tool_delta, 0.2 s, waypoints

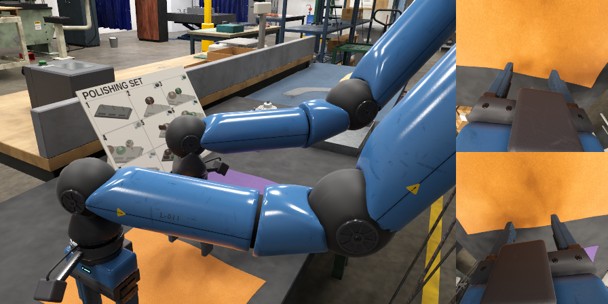R -64 451 567, 0 100 0, -86 0 51, 70. L -169 452 389, 1 100 0, 86 -1 -51, 70. Base. Camera 487, 1 41 91, 100 -2 0

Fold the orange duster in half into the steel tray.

R501500522500500500500 L500501522501499499500 B500500500
